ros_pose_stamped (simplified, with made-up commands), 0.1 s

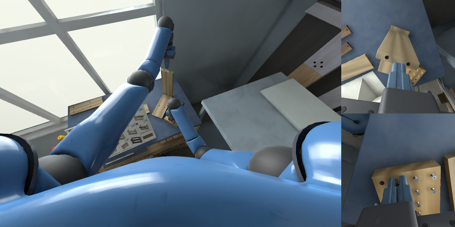R 446 -37 902, 0 0 -100, 56 83 0, 6. L 710 -4 1174, 0 0 -100, -28 -96 0, 0. Base. Head -2 62. Camera 95 -3 1677, 47 -2 -88, -4 -100 0
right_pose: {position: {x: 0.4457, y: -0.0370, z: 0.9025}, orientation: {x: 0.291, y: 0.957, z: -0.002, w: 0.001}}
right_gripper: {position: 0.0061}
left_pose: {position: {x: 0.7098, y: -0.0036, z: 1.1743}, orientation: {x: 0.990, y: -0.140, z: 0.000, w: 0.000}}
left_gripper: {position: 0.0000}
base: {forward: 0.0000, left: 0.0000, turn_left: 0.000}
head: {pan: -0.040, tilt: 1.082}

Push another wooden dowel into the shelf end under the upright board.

right_pose: {position: {x: 0.4459, y: -0.0370, z: 0.9121}, orientation: {x: 0.291, y: 0.957, z: -0.002, w: 0.001}}
right_gripper: {position: 0.0000}
left_pose: {position: {x: 0.7099, y: -0.0036, z: 1.1742}, orientation: {x: 0.990, y: -0.140, z: 0.000, w: 0.000}}
left_gripper: {position: 0.0001}
base: {forward: 0.0001, left: 0.0001, turn_left: 0.000}
